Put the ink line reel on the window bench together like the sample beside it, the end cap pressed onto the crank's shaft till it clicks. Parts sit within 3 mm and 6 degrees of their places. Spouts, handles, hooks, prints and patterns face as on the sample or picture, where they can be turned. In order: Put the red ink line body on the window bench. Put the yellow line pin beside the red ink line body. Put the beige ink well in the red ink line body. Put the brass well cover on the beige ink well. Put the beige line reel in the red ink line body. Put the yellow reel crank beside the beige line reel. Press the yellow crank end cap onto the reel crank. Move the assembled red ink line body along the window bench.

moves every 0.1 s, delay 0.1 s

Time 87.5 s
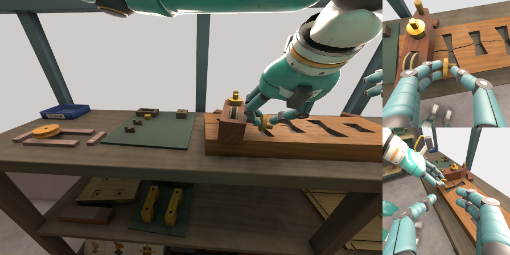C529 R574513302424545548553499585037t500472645i512526646m488526646e589523215 L540530316513579561595507471016t500517646i512485646m488484647e469475321 E533528

R494502505502500490500 L497476502499499500500
R492504508503500488500 L493472504498498500500t500504500i500496500m500496500e491479503
R490504510504499485500 L485475510495496499500t500512500i500488500m500488500e482479506
R488504509504499484500 L478483516493494498500t500514500i500486500m500486500
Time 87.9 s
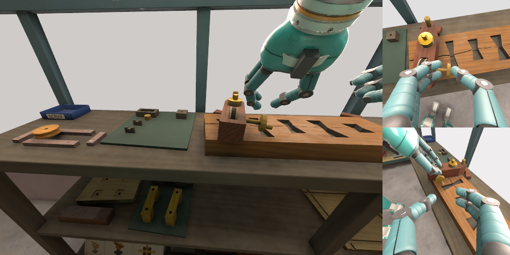C529 R571515305433555550551486585037t500472645i512526646m488526646e589522217 L537520318511581558596505474024t500521646i512480646m488480647e465467322 E533528

R488506509504500484500 L469494522490492499500
R489503510504500484500 L463497526488491499500
R489504510504500484500 L459501529487490498500
R489505510504500484500 L458502530486489498500
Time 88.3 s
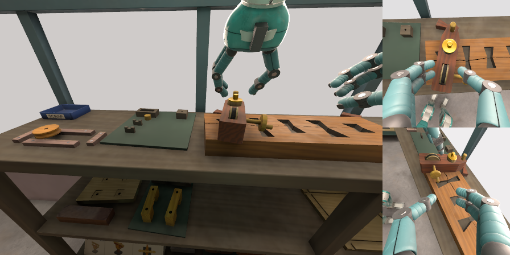C529 R567517309446566553546471584037t500472645i512526646m488526646e589522218 L523518327507588546599501485045t500531646i512470646m488470647e451466325 E533528

R488506509504500484500 L458502530486489498500
R488505510504500484500 L458502529486489498500
R488505510504500484500 L457503529486490499500
R489505509504500484500 L457503530487490499500
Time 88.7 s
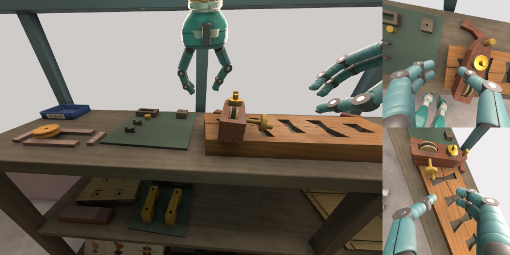C529 R562520314464574557537455582037t500472645i512526646m488526646e588521220 L505519340503596527600496502045t500532646i512469646m488470647e430466325 E533528

R488508509504500484500 L458503530487489498500
R486510510503500485500 L457502530486489498500
R484514509502500490500 L457502530486490498500
R484517507501500495500 L458503530487490498500
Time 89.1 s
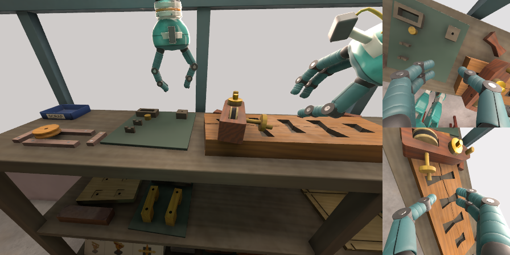C529 R556524318482577561525444579037t500472645i512526646m488526646e586520223 L484521354504600504598496521045t500532646i512469646m488470647e413465321 E533528

R487517505 L458506530487489499500
R491512503 L459508529487489499500e496501498
R495507501 L464514524489491499500
L473520519492494499500
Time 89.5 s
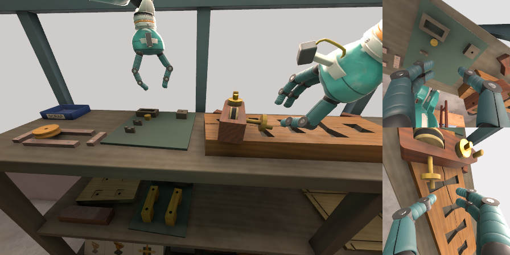C529 R551530320483577561524443579037t500472645i512526646m488526646e583523223 L468524365506599487594499535045t500532646i512469646m488470647e410466320 E533528

R500501500500500500500 L484527511495496500500
L493526505498498500500
L498522501
L500517500
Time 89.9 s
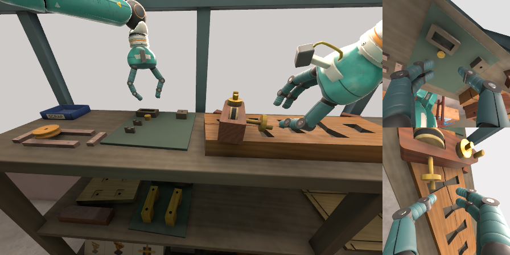C529 R551530320483577561524443579037t500472645i512526646m488526646e583523223 L462535369508598480592500540045t500532646i512469646m488470647e411470320 E533528

L500509500
L500503500
hold
hold
R494500501 L499504499
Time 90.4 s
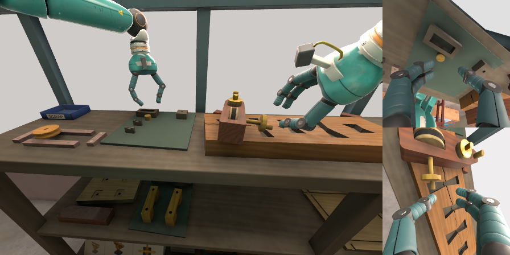C529 R551530320483577561524443579037t500472645i512526646m488526646e583523223 L462538369508598481592500539045t500532646i512469646m488470647e412472321 E533528

R488500503 L499509498500501500500
R486499504 L499514498
R486500504 L499517498
R487500504 L500518499
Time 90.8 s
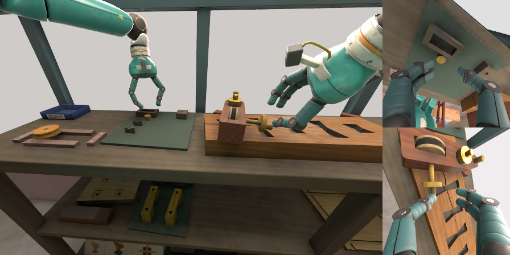C529 R547530321483577561524443579037t500472645i512526646m488526646e580523226 L461543368508598481592500539045t500532646i512469646m488470647e411475320 E533528

R490500503 L500517500
R491500503 L500515500
R491500503 L500511500
R490500503 L501507501
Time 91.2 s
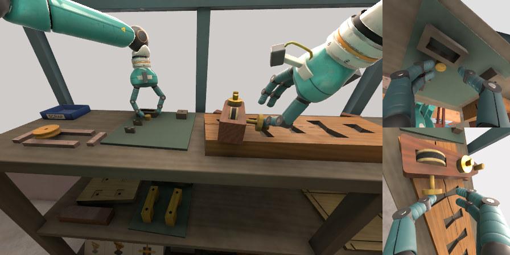C529 R542530323483577561524443579037t500472645i512526646m488526646e577523228 L461549368508598481592500539045t500532646i512469646m488470647e412478320 E533528

R491500503 L503504501
R492500502 L504502500
R493500502 L505500500
R496500501 L507500500
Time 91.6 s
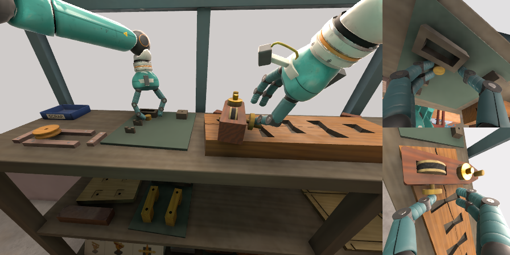C529 R538530324483577561524443579037t500472645i512526646m488526646e576522229 L462551368508598481592500539045t500532646i512469646m488470647e413478321 E533528

L508500499i500501500
L508500499
L507500499
L505500499
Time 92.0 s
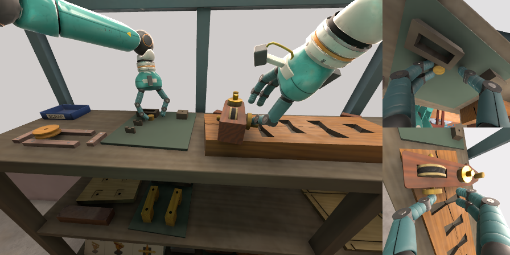C529 R537530324483577561524443579037t500472645i512526646m488526646e575522230 L465551368508598481592500539045t500532646i512469646m488470647e415479321 E533528

L503500499
L498500498
L494500497t500495500i500504500m500504500
L492500497i500505500m500505500
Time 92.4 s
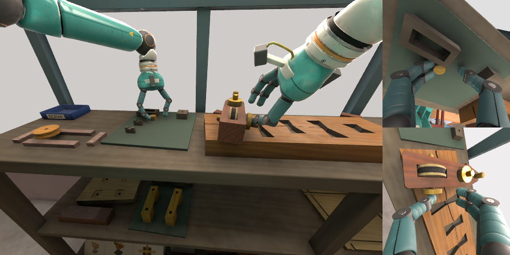C529 R537530324483577561524443579037t500472645i512526646m488526646e575522230 L466551367508598481592500538045t500532646i512469646m488470647e415479321 E533528

L494500498t500494500i500505500m500505500
Lt500494500i500505500m500505500
Lt500496500i500505500m500505500
Lt500496499i500503500
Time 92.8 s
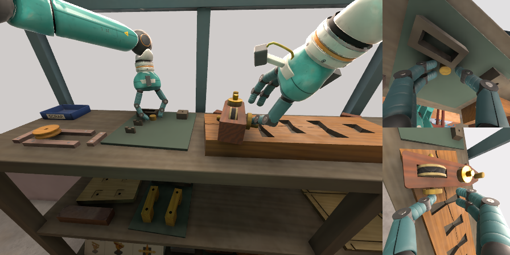C529 R537530324483577561524443579037t500472645i512526646m488526646e575522230 L464551366508598481592500539031t500524646i512476646m488476647e413478320 E533528

Lt500499500i500502500m500502500
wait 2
L500501501t500496500i500504500m500504500
Lt500495500m500505500
Lt500495500i500505500m500505500
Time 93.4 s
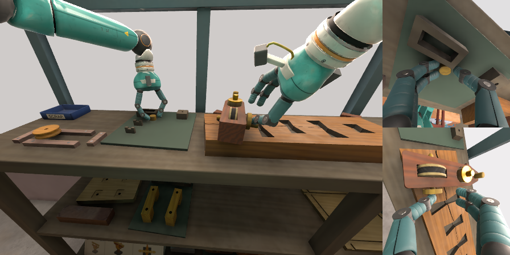C529 R537530324483577561524443579037t500472645i512526646m488526646e575522230 L464551366508598481592500539024t500520646i512479647m488480647e413478321 E533528

Lt500497500i500505500m500504500
L501501500t500497499i500503499m500502499
Lt500493497i500506498m500505498
Lt500489495i500508497m500509496
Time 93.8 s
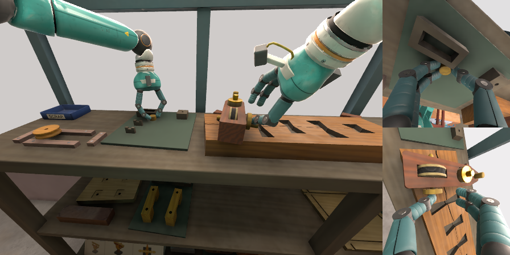C529 R537530324483577561524443579037t500472645i512526646m488526646e575523230 L464551366508598481592500539018t500517645i512482646m488483647e413478321 E533528

Lm500509497
Lt500490496i500507498m500509497
Lm500509497
Lt500492498i500506499m500508498
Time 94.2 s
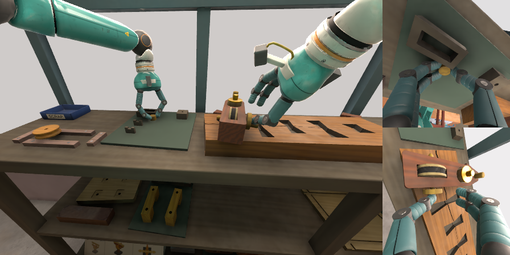C529 R537530324483577561524443579037t500472645i512526646m488526646e575522230 L464551366508598481592500539015t500515644i512483646m488484646e413478321 E533528

L500499500t500494498i500504499m500506498
R499501501 L500493500
R499502502501500500500 L500484500
L500475500
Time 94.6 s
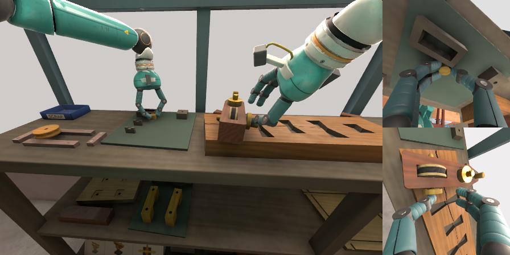C529 R537530324483577562524442578037t500472645i512526646m488526646e575523230 L464548366508598481592500539015t500516645i512483646m488484646e412477320 E533528

L500470500
R501500500 L500467500
R503501498 L500467500
R502502495 L500467500500501500500
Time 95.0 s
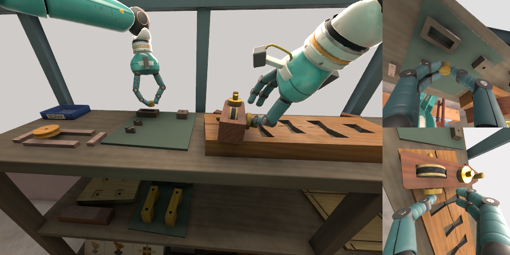C529 R538531324483577562524442578037t500472645i512526646m488526646e575523229 L464534366508598481592500539015t500516645i512483646m488484646e411471320 E533528

R500504492 L501468498501502499500
R499507493 L504474495503505496500
R498509495 L507483493506508493500
R499510498 L509491492508510491500
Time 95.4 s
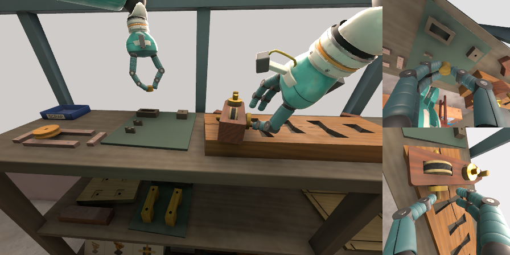C529 R537533321483577562524442578037t500472645i512526646m488526646e575525226 L466523365512598485595493532015t500516645i512483646m488484646e407466319 E533528

R500510501 L509496491509511491500
R500506504 L509498490509512491500
R500500505 L510498490509512490500
R501498505 L509498490509512490500
